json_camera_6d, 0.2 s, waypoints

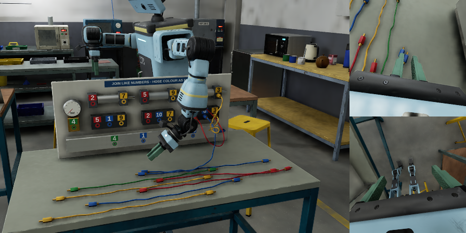R -451 -257 1931, -1 95 30, -34 -29 89, 110. L -100 168 1433, -74 67 1, -26 -30 92, 18. Base. Camera 671, 1 -95 -30
{"right": {"position": [-0.451, -0.257, 1.931], "rotation": [-0.940, 0.090, -0.330, -0.342, -0.289, 0.894], "gripper": 0.110}, "left": {"position": [-0.100, 0.168, 1.433], "rotation": [-0.618, -0.678, -0.397, -0.263, -0.298, 0.918], "gripper": 0.018}, "base": [0.000, 0.000, 0.000]}

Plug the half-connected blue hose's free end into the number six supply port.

{"right": {"position": [-0.451, -0.257, 1.930], "rotation": [-0.940, 0.091, -0.330, -0.342, -0.289, 0.894], "gripper": 0.110}, "left": {"position": [-0.111, 0.197, 1.438], "rotation": [-0.631, -0.696, -0.342, -0.173, -0.304, 0.937], "gripper": 0.018}, "base": [0.000, 0.000, 0.000]}
